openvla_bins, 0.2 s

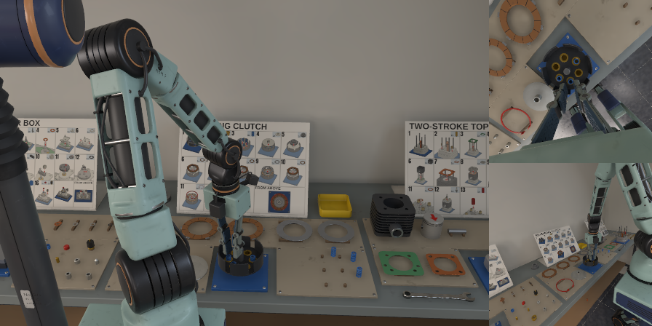R -31 212 1146, 6 86 51, 84 24 -50, 18. Base. Camera 824, -2 -88 -47

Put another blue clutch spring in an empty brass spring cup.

133 124 128 128 128 128 33 128 128 128
